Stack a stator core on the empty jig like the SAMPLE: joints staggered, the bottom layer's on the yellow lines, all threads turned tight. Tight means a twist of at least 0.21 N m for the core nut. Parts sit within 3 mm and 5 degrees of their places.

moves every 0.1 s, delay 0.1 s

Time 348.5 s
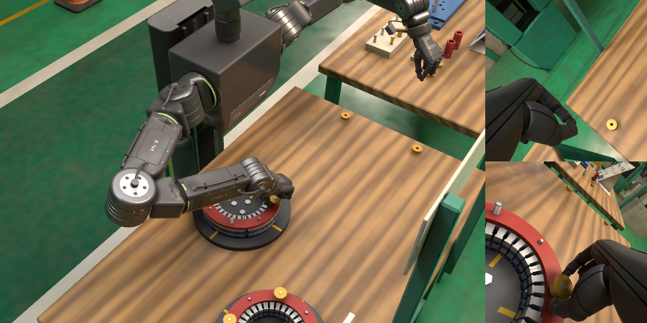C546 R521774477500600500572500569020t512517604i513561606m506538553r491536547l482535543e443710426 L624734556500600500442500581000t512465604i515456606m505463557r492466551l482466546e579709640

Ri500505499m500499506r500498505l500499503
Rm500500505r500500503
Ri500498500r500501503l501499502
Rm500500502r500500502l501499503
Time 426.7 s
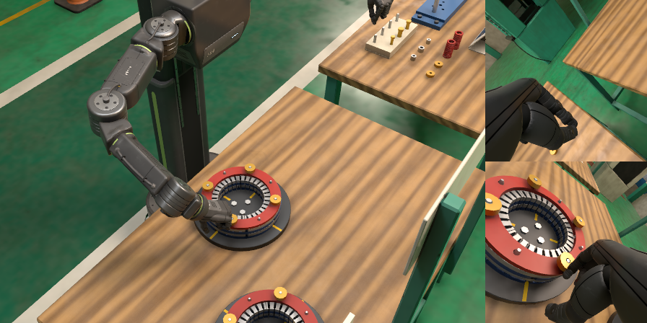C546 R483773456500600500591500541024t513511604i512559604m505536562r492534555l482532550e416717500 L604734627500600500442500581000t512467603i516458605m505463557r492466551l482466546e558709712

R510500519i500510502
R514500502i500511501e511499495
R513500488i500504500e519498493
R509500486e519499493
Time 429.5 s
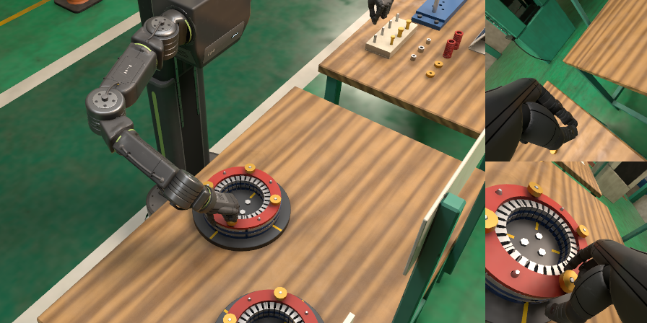C546 R488773460500600500591500542031t513512604i514573605m505536562r492534555l482532550e417717500 L604734628500600500442500581000t512467603i516458605m505463557r492466551l482466546e558708712

R493500479i499489500
R488500487i500488500
R485500496i500488500
R486499507i500496500
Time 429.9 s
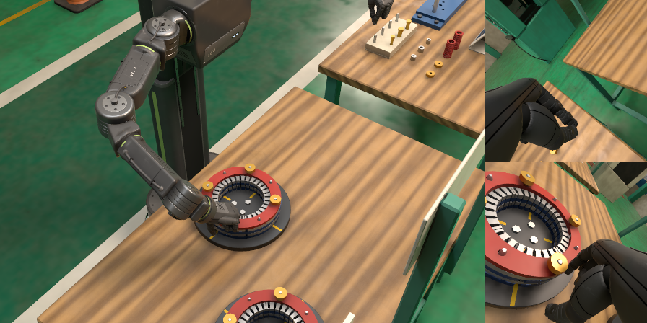C546 R487773453500600500591500542028t513511604i512567605m505536562r492534555l482532550e422718498 L604734628500600500442500581000t512467603i516458605m505463557r492466551l482466546e558709712

R488499515i500502500
R492499520i500504500
R496500524i501505500
R502500524i501507501 Li500499500
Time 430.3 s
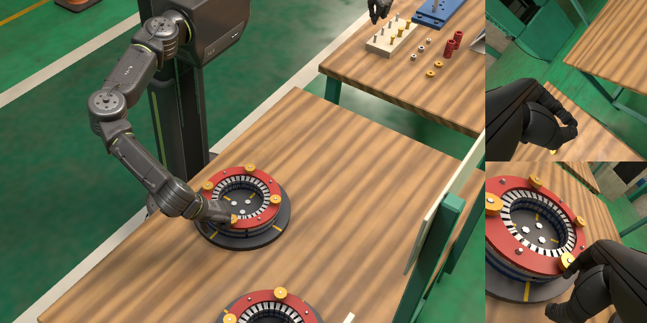C546 R483773455500600500591500541025t513512604i512561605m505536562r492534555l482532550e416717500 L604734628500600500442500581000t512467603i516458605m505463557r492466551l482466546e558709712

R507500522i501510501
R512500514i500511501
R514500505i499510500
R513500495i499501500
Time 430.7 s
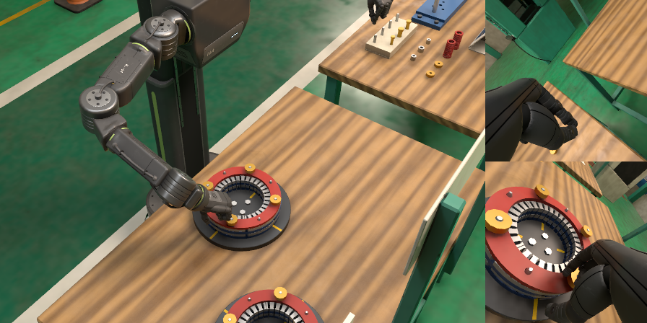C546 R484773463500600500591500542028t513512604i513568606m505536562r492534555l482532550e413717501 L604734628500600500442500581000t512467603i516458605m505463557r492466551l482466546e558708712

R510499488i500497500e519499492
R506499482i500496500
R502499478i499495500
R497500477i499493499
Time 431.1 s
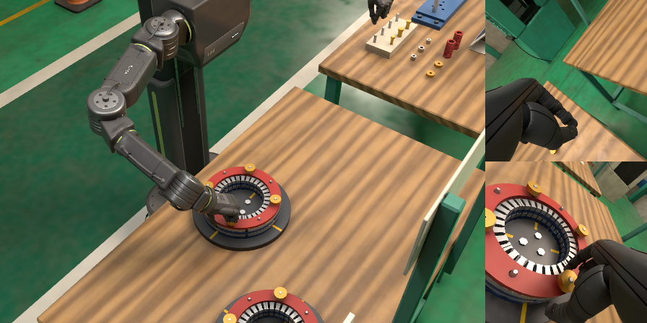C546 R488773460500600500591500542030t513512604i514572606m505536562r492534555l482532550e418717499 L604734628500600500442500581000t512467603i516458605m505463557r492466551l482466546e558709712

R492500479i499489499 Li500499500
R487500487i500488499
R485500496i501489500
R486499507
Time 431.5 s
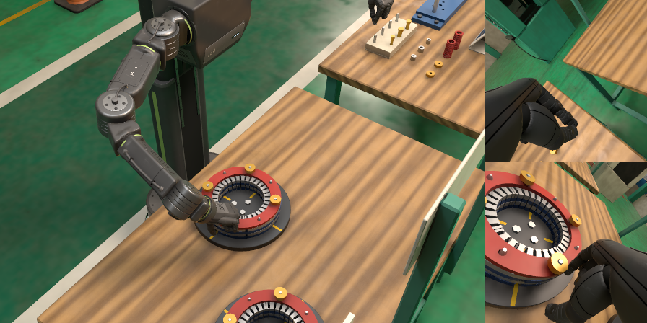C546 R487774453500600500591500542027t513511604i512566605m505536562r492534555l482532550e422717498 L604734628500600500442500581000t512467603i516458605m505463557r492466551l482466546e558709712

R489499514i500501501
R492499520i500505500
R496500524i500507500
R502500524i500509501
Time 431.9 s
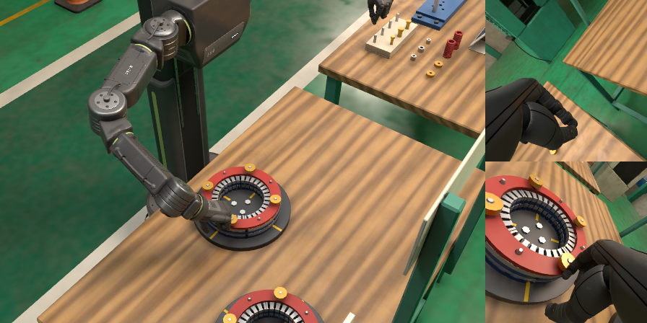C546 R483773456500600500591500541024t513512604i513560605m505536562r492534555l482532550e416717500 L604734628500600500442500581000t512467603i516458605m505463557r492466551l482466546e558709712

R507500522i500512501
R512500514i500512501 Li500499500
R514500505i499511500
R512500495i500501500
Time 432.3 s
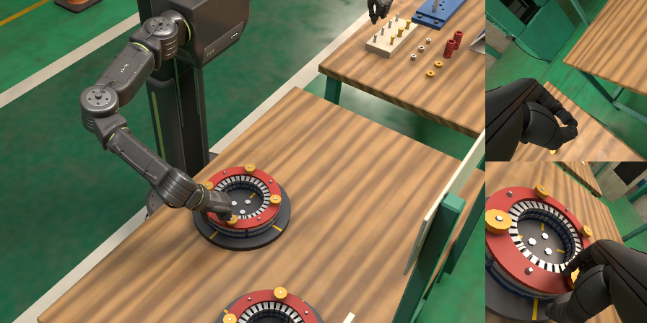C546 R484773463500600500591500542028t513512604i513568605m505536562r492534555l482532550e413716501 L604734628500600500442500581000t512467603i516458605m505463557r492466551l482466546e558709712

R510499488i500496500
R511500492
R514500498i499495500
R513501502
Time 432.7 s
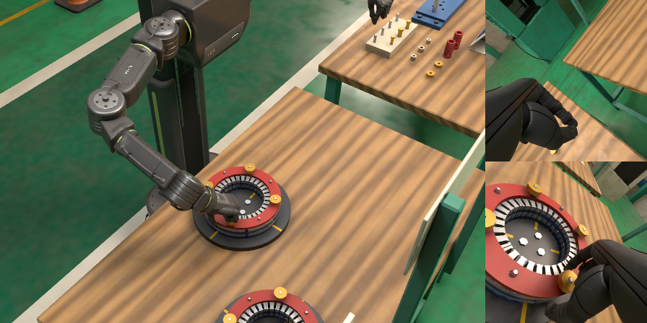C546 R488774461500600500591500542030t513511604i514571606m505536562r492534555l482532550e417717499 L604734628500600500442500581000t512467603i516458605m505463557r492466551l482466546e558709712

R509500503i499495499
Ri500499500
Li500499500
R500499502i500501500
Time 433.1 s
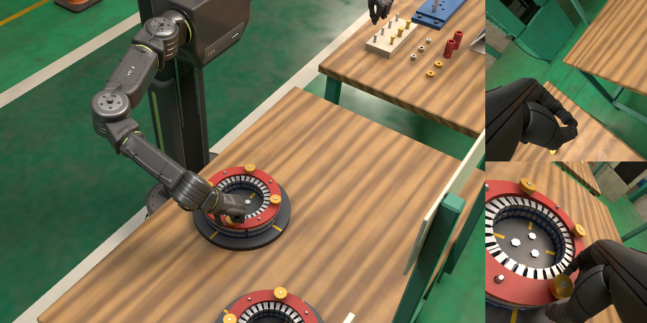C546 R492774461500600500591500542027t513511604i512565605m505536562r492534555l482532550e419717499 L604734628500600500442500581000t512467603i516458605m505463557r492466551l482466546e558709712

hold
hold
Rt500505500i500495500
R499499501500501500500
R499499501500502500500t500505500
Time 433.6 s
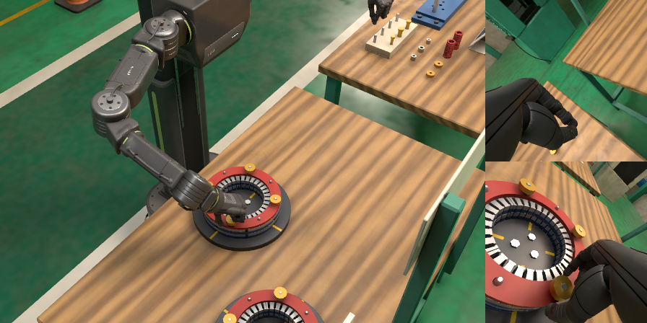C546 R492774461500600500591500542026t513512604i513565605m505536562r492534555l482532550e419717499 L604734628500600500442500581000t512467603i516458605m505463557r492466551l482466546e558709712

R500500501t500504500i500496500
Rt500504500i500496500
Rt500504500i500496500 Li500499500
R500499500t500504500i500495500
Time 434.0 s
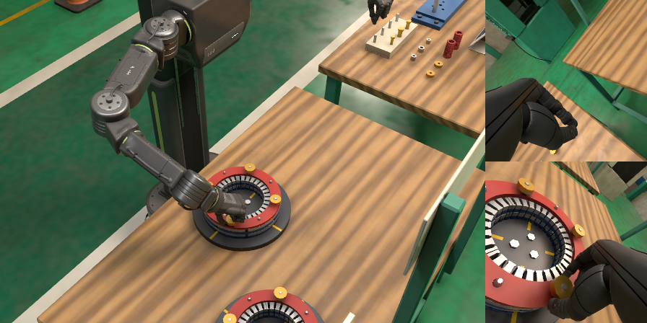C546 R492774461500600500592500540018t513518604i513560605m505536562r492534555l482532550e419717499 L604734628500600500442500581000t512467603i516458605m505463557r492466551l482466546e558709712

Rt500504500
Rt500505499i501495499
Rt501517495i503483495m500500498r500500498l500500498
Rt502528489i504473488m500500497
Rt503530487i505470486r500500497l501500498
R499499501500505500500t503531487i504469485m500500497l501500498
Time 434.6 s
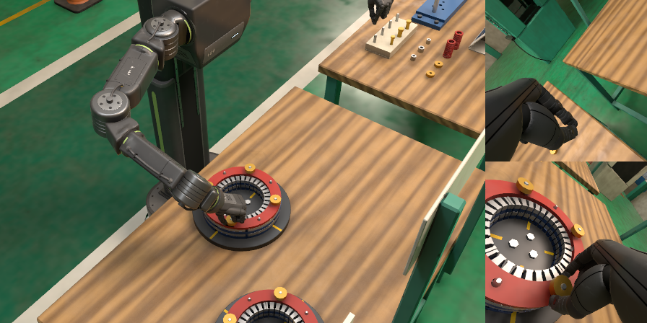C546 R492774461500600500592500540012t514522604i515557605m505536560r492534554l482532549e419717499 L604734628500600500442500581000t512467603i516458605m505463557r492466551l482466546e558709712

R499499501500515500500r500500498
R500499501500522500500i505470486m500500497r500500498l500500498 Li500499500
R500499500500523500500r500500498l500500498
R499499500500519500500
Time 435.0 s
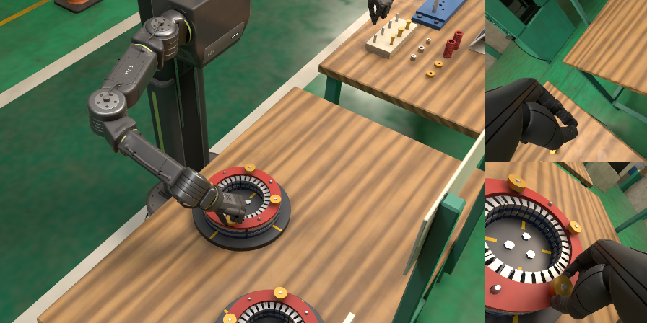C546 R492774461500600500596500529012t512522604i513556605m505536557r492534551l483532546e416717500 L604734628500600500442500581000t512467603i516458605m505463557r492466551l482466546e558709712

R499499500500516500500m500500498r500500498l500501498
R500499500500514500500
R500499500499514499500t508531487m500500498r500501498
R499499500499513499500
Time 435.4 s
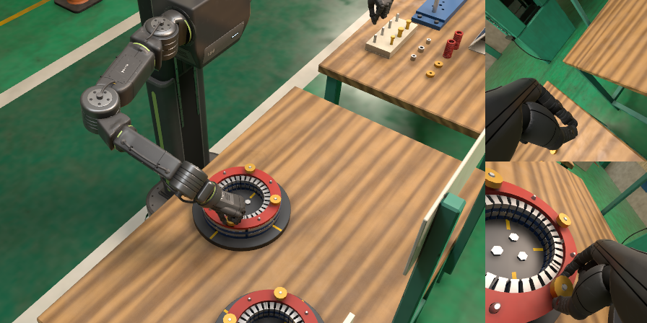C546 R492774461500600500600500509011t509522604i515556605m505536555r492534549l482533544e412716501 L604734628500600500442500581000t512467603i516458605m505463557r492466551l482466546e558709712

R499499500500513500500t510532486m500501499l500501499
R499499500500513500500
R499499500500514500500 Li500499500
R499499500500514500500t511532486i503471486m500501499r499501499l500501500
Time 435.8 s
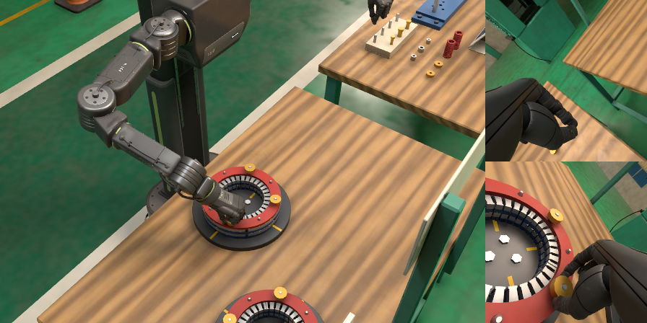C546 R493774461500600500600500495012t509522604i515555605m505537553r492535548l482534543e410716502 L604734628500600500442500581000t512467603i516458605m505463557r492466551l482466546e558709712

R499499500500514500500
R499499500500514500500
R499499500500514500500
R499499500500513500500
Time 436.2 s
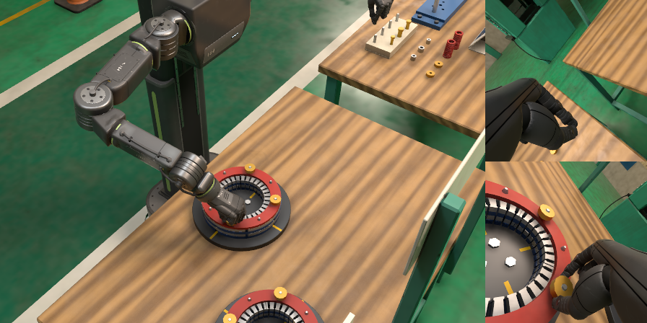C546 R493774461500600500598500482012t509522604i515556605m505538552r491535547l482535543e408716503 L604734628500600500442500581000t512467603i516458605m505463557r492466551l482466546e558709712

R499499500499510500500t513532485r500501500
R499499500499507500500
R499499500500506500500
R499499500500505500500 Li500499500
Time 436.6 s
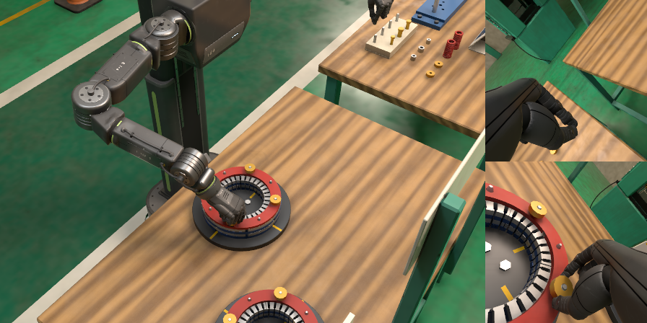C546 R493774461500600500595500469012t510522604i515556605m505538552r491536547l482535543e407715504 L604734628500600500442500581000t512467603i516458605m505463557r492466551l482466546e558709712

R499499500500505500500
R499499500500505500500
R499499501500505500500t514532485
R499499501500505500500
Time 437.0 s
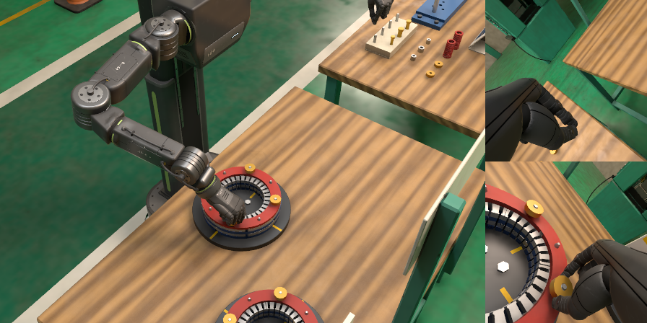C546 R493774461500600500593500464012t510522604i515556605m505538552r491536547l482535543e407715504 L604734628500600500442500581000t512467603i516458605m505463557r492466551l482466546e558709712

R499499501500505500500
R499499500500506500500
R499499501500506500500
R499499501500506500500t515532485i504471487
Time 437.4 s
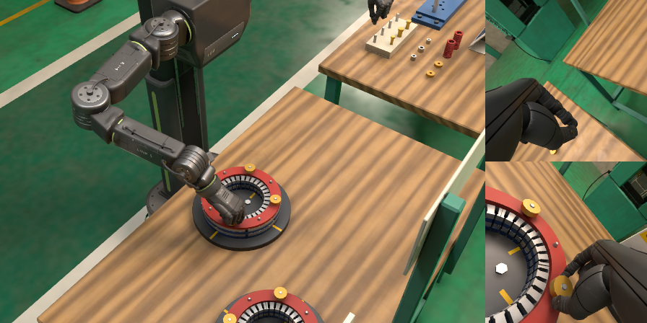C546 R493774461500600500591500459012t510522604i515556605m505538552r491536547l482535543e406715504 L604734628500600500442500581000t512467603i516458605m505463557r492466551l482466546e558709712

R499499501500505500500 Li500499500
R499499500500505500500
R499499500500505500500t514533485i505472488
R499499500500506500500
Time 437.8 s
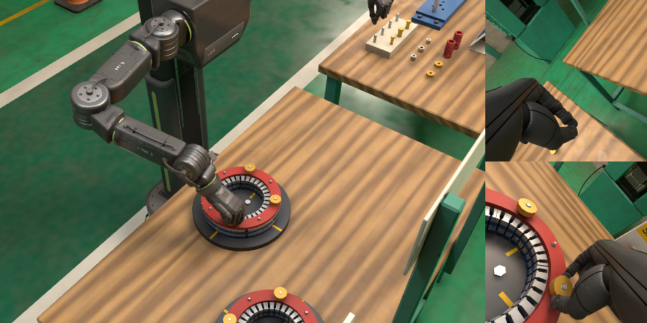C546 R493774461500600500589500455013t512522604i513556605m505538552r491536547l482535543e406715504 L604734628500600500442500581000t512467603i516458605m505463557r492466551l482466546e558709712

R499499501500506500500
R499499501500506500500
R499499501500505500500
R499499501499505500500
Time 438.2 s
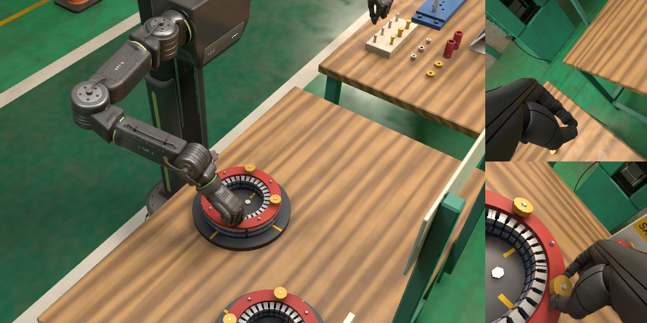C546 R492774461500600500587500451013t513522604i513556605m505538552r491536547l482535543e406715504 L604734628500600500442500581000t512467603i516458605m505463557r492466551l482466546e558709712

R499499501499506500500
R499499500500506500500 Li500499500
R499499501500499500500
hold
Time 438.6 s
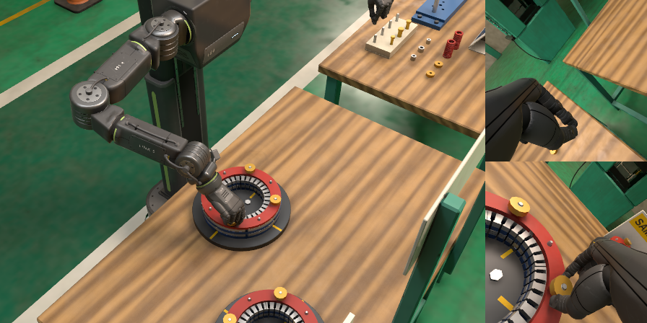C546 R492774461500600500584500446013t513522604i513556605m505538552r491536547l482535543e406715504 L604734628500600500442500581000t512467603i516458605m505463557r492466551l482466546e558709712

R499499501500497500500
hold
hold
Rt507517495i502484495
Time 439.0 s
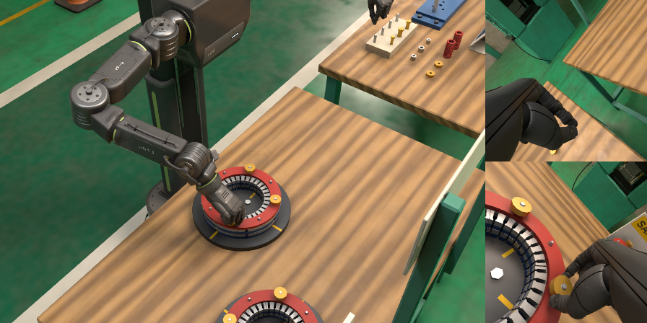C546 R492774461500600500586500449013t514522604i513556605m505538552r491536547l482535543e406715504 L604734628500600500442500581000t512467603i516458605m505463557r492466551l482466546e558709712

Rt499500500i500499500
Rt500499500i500501500
Rt501499500i500501500
Rt501499500i500501500
Rt501498500i500502500 Li500499500
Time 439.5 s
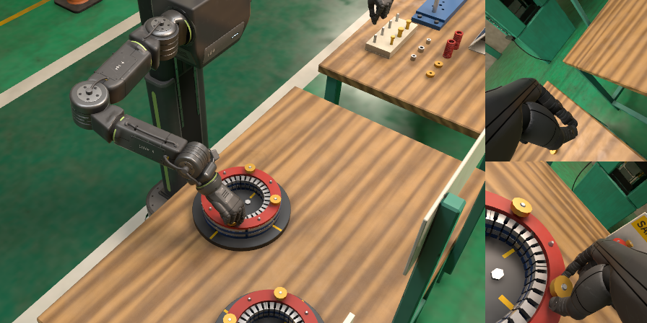C546 R492774461500600500586500449016t512520605i513559606m505538552r491536547l482535543e406715504 L604734628500600500442500581000t512467603i516458605m505463557r492466551l482466546e558709712

Rt501491500i500508500m500499504r500498502l500499502
Rt500492500i500510500m500498506r500499502
Ri500505500m500498506r500499505l501498505
Rt499499500m500500505r500499504l500500503
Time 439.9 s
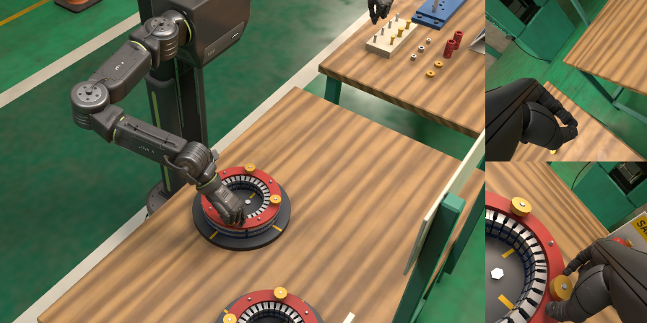C546 R492774461500600500586500449027t513512605i513568606m505536557r491535549l482534545e406715504 L604734628500600500442500581000t512467603i516458605m505463557r492466551l482466546e558709712

Rm500501504l500500503
Rr500500502
R500496500r500500502
R500490500m500500501
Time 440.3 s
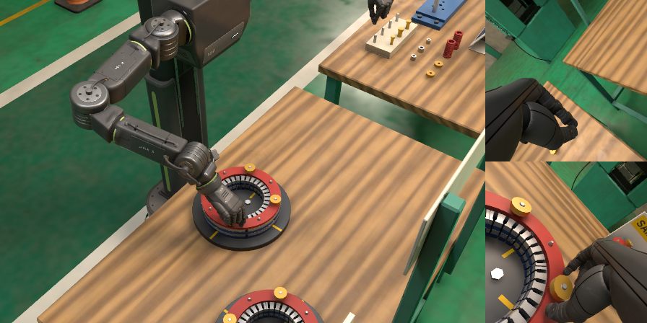C546 R492774461500600500586500449028t513512605i513567606m505537562r491534553l482534549e406715504 L604734628500600500442500581000t512467603i516458605m505463557r492466551l482466546e558709712

R501480501500499500500r500500502l501500501
R503469503500497500500
R510466508500492500500
R520471513500485500500l500499501
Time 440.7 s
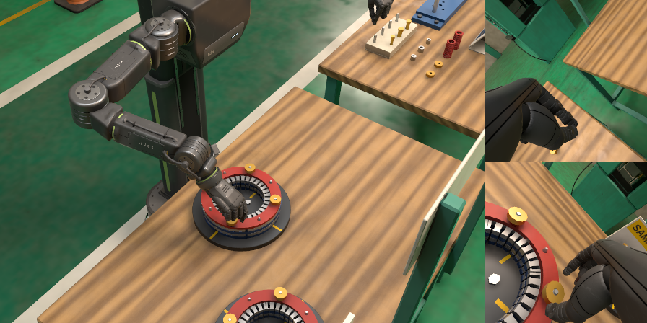C546 R493767462500600500587500450028t513512605i513567606m505537562r491534555l482534550e406715504 L604734628500600500442500581000t512467603i516458605m505463557r492466551l482466546e558709712

R532482520500476500500 Li500499500
R543491525500468499500
R549496529500463499500
R551498531500461499500
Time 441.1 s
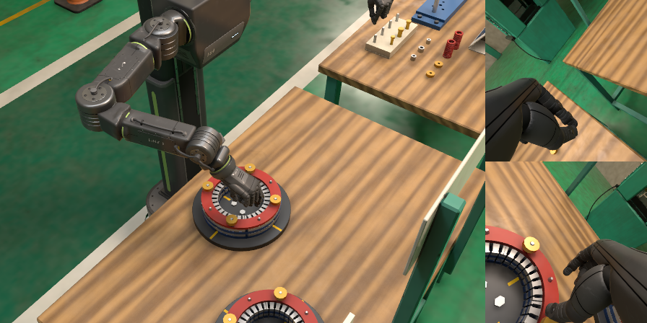C546 R504762468500600500597500475028t513512605i513567606m505537562r491534556l482533550e411714502 L604734628500600500442500581000t512467603i516458605m505463557r492466551l482466546e559709712

R545500528500465499500
R537503523500472499500
R525513516500481500500e529505494
R514525510500489500500e518505497
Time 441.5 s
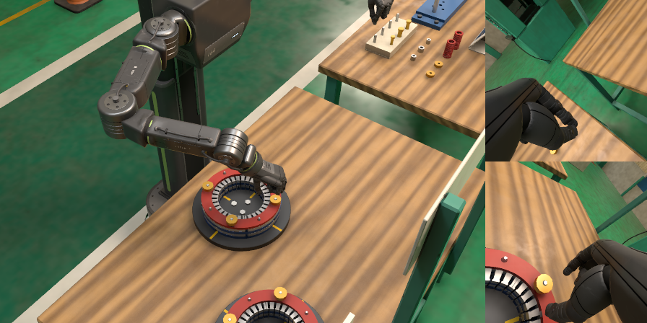C546 R518762476500600500599500512028t513512605i513567606m505537562r491534556l482533550e425717497 L604734628500600500442500581000t512467603i516458605m505463557r492466551l482466546e558709712

R506531505e510508499
R501530502e505509500
R499522501
R499512500 Lt501496499
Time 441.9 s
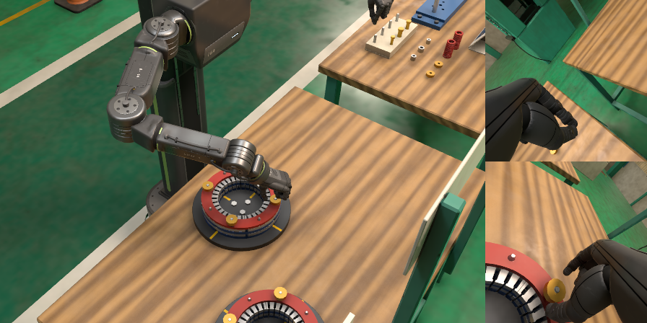C546 R521771478500600500598500519028t513512605i513567606m505537562r491534556l482533550e429719497 L604734628500600500442500581000t512467603i516458605m505463557r492466551l482466546e558709712

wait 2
R499500501 Li500500499
hold
Rt500503500i500497500 Lt501497499
Rt500505500i500495500 Li500499500
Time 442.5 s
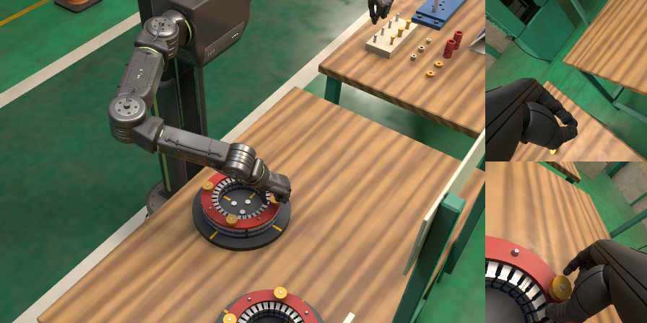C546 R521774478500600500598500519028t513512605i513567606m505537562r491534556l482533550e430720497 L604734628500600500442500581000t512466603i516458605m505463557r492466551l482466546e558709712

R499499500500502500500t500505500i500495500
R499499501t500505500i500493500
R498500501t500505500i500493500
Rt500505500i500493500
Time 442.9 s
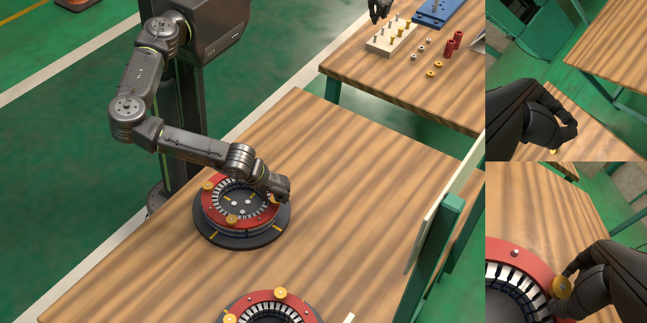C546 R521774478500600500598500517019t513517605i513561606m505537562r491534556l482533550e429720497 L604734628500600500442500581000t512466603i516458605m505463557r492466551l482466546e558709712

Rt500505500
Rt500505500i500498499
Rt501511497i502485496m500500499r500500499l500500499
Rt502523492i504473490m500500497r500500497l501500498
Rt503531486i506465483
Rm500500497l501500498
R499499501500501500500i506467484m500500497r500500498l501500498
R499499501500506500500r500500498
